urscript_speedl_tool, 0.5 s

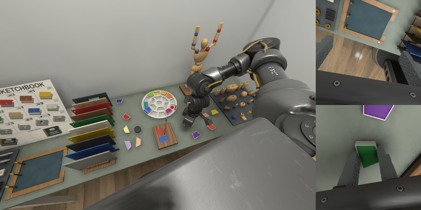R 172 601 315, 0 100 0, -54 0 -84, 29. L -570 325 109, 0 100 0, 91 0 42, 110. Base. Head -25 53. Camera 635, 0 80 60, 100 0 0

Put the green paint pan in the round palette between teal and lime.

speedl(in_tool([-0.204, -0.026, -0.052, 0.00, 0.00, -1.16]), a=5) # right
rq_move(199) # right
speedl(in_tool([0.000, 0.000, 0.000, 0.00, 0.00, 0.00]), a=5) # left
rq_move(0) # left
set_base([0.000, 0.000, 0.000])
set_head([0.00, 0.00])
